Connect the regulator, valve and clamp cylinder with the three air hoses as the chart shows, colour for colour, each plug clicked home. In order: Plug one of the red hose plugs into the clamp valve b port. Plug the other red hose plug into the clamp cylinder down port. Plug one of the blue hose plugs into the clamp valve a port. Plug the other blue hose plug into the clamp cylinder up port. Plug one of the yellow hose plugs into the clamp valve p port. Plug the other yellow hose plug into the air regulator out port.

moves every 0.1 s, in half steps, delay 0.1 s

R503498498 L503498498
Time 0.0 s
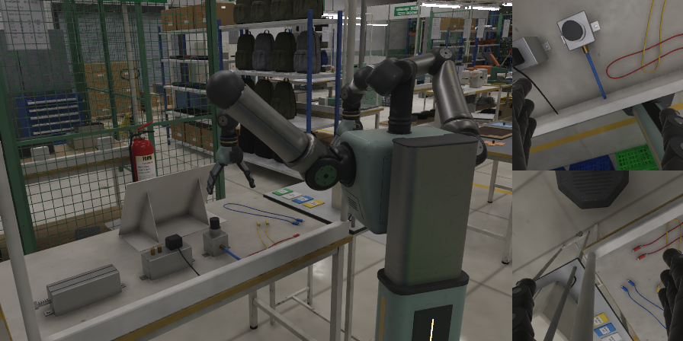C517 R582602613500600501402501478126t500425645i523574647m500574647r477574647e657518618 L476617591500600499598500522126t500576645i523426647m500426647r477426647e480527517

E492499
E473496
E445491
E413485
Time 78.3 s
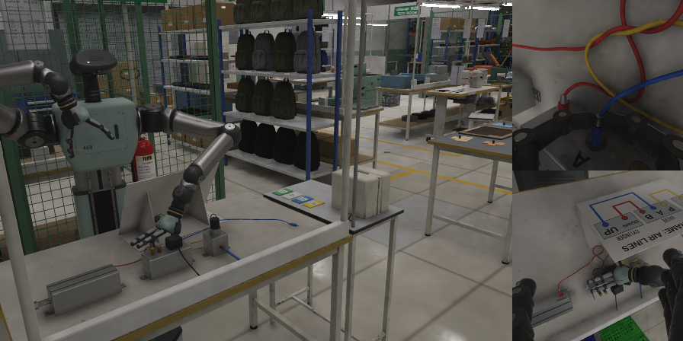C517 R349584619530594517582466546126t500425645i523574647m500574647r477574647e254525580 L406680590462582457562557553007t500513629i523400631m500489630r477397629e470590680

Li500498498m500491500
L503498503t500506500m500496500
L508486509t500502500
L511468517m500501500
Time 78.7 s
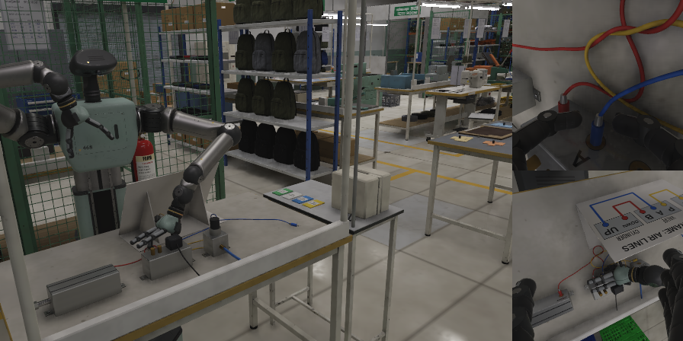C517 R349584619530594517582466546126t500425645i523574647m500574647r477574647e254525580 L407679590462582457562557553028t500523628i523397629m500478631r477398629e470590680

L509446526
L512436537e515460542
L539448553503506497500
L569468567505514493500
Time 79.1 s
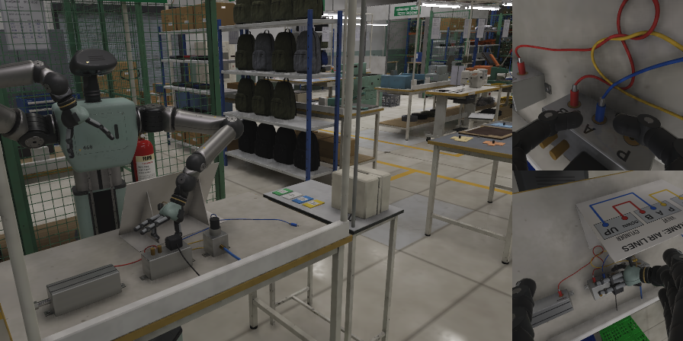C517 R349583619530594517582466546126t500425645i523574647m500574647r477574647e254525580 L410668597462582457563557553027t500523629i523397629m500479631r477398629e473585688

L590486573506518492500
L597498575508520491500
L604502577508518491500
L603502576506516492500
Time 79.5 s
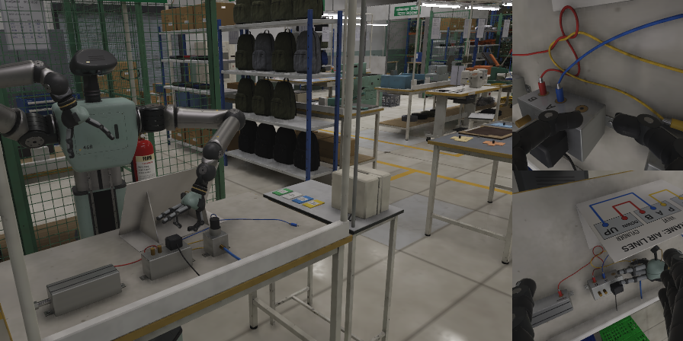C517 R349583619530594517582466546126t500425645i523574647m500574647r477574647e254525580 L430666613462586466573551546027t500523629i523397629m500479631r477398629e474579705

L604502572505514491500
L605504569505512491500e495486544
L605504566502506490500e492488543
L608504563501500492500
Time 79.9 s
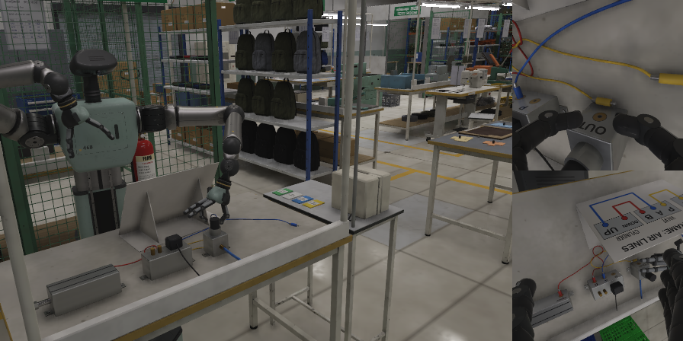C517 R349584619530594517582466546126t500425645i523574647m500574647r477574647e254525580 L453667629465589472580544540027t500523629i523397629m500479631r477398629e473576718

L610506562499496493500
L613506557498492494500
L612508552501486492500
L611508551503480487500
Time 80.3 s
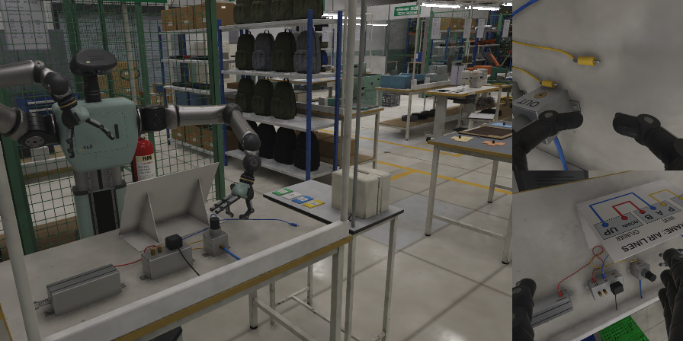C517 R349583619530594517582466546126t500425645i523574647m500574647r477574647e254525580 L478668641470590469580541543027t500523629i523397629m500479631r477398629e471576727

L612508550506476485500
L614508548510472484500
L617508546515466480500
L616508541519462479500
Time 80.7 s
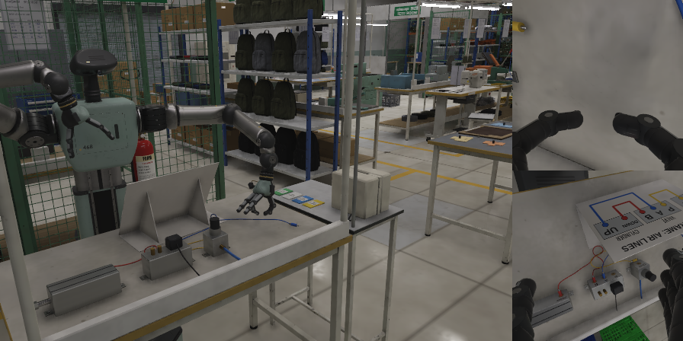C517 R349583619530594517582466546126t500425645i523574647m500574647r477574647e254525580 L504671652486594470574530560027t500523629i523397629m500479631r477398629e470576729

L607508538520460480500e512494461
L591506531520464483500
L569502523515474487500
L543502516512482493500
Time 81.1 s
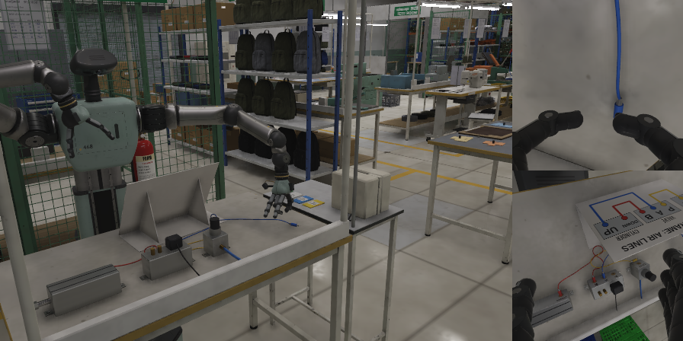C517 R349584619530594517582466546126t500425645i523574647m500574647r477574647e254525580 L527673660504598482557512581027t500523629i523397629m500479631r477398629e472576722

L521500509
L504498502503498497500
hold
hold
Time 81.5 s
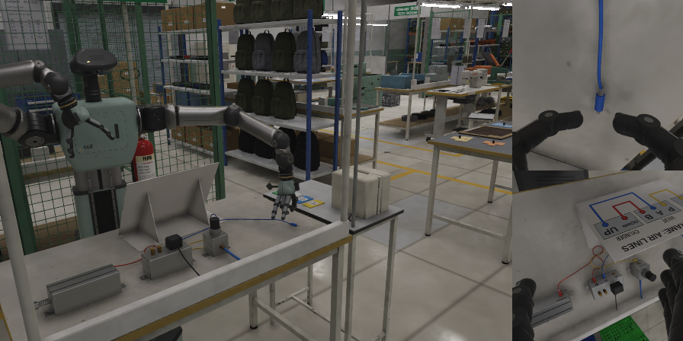C517 R349583619530594517582466546126t500425645i523574647m500574647r477574647e254525580 L532674662508599487553507585027t500523629i523397629m500479631r477398629e473576717

hold
hold
hold
L497496500
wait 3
L499514498
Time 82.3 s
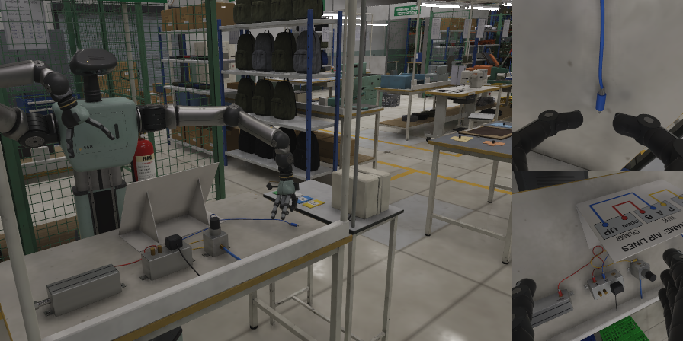C517 R349583619530594517582466546126t500425645i523574647m500574647r477574647e254525580 L532673662508599487553507585027t500523629i523397629m500479631r477398629e473576717

L500532497499502498500
L502544496499504498500
L503548497499504498500
L500540497
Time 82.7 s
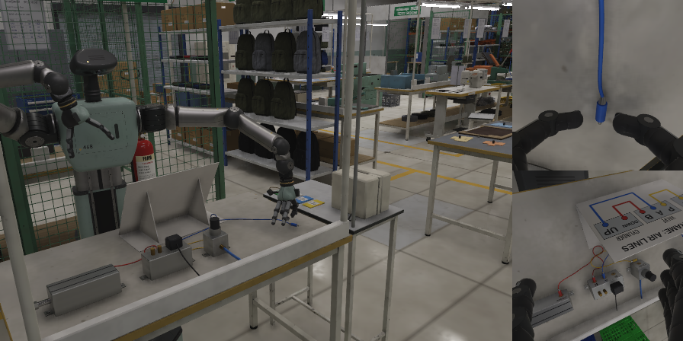C517 R349583619530594517582466546126t500425645i523574647m500574647r477574647e254525580 L532681661508599486554507584027t500523629i523397629m500479631r477398629e474578715

L497528500
L497520500
L498514501
L498508501
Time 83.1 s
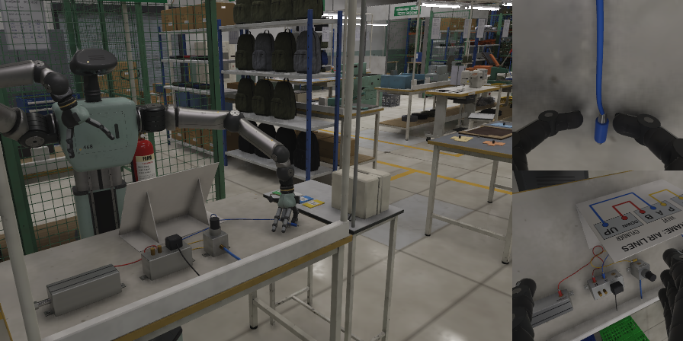C517 R349583619530594517582466546126t500425645i523574647m500574647r477574647e254525580 L533688661508599486555507583026t500523628i523397629m500479631r477398629e474581712

hold
Lt500500502
hold
Lm500502500
Lt500497502m500505500
